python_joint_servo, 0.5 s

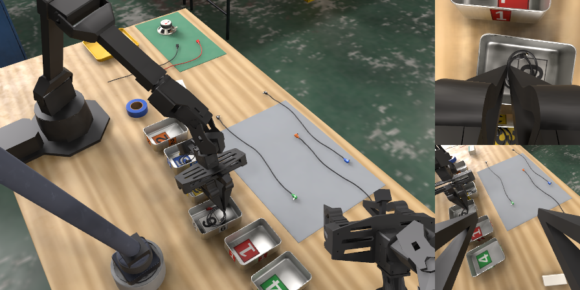R joints 35 -32 137 46 34 126, 281 -219 1069, 36 73 -58, 87 -48 -7, 66. L joints 67 22 102 20 37 137, 209 5 882, -6 -40 -91, -99 11 1, 2. Camera -91 -359 1594, 42 53 -74, 78 -62 0
right.servo_j([0.603, -0.565, 2.389, 0.800, 0.591, 2.201])
right.gripper.move(0.066)
left.servo_j([1.174, 0.376, 1.785, 0.353, 0.643, 2.391])
left.gripper.move(0.002)

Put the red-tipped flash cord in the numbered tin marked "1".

left.servo_j([1.172, 0.296, 1.748, 0.547, 0.573, 2.290])
left.gripper.move(0.000)
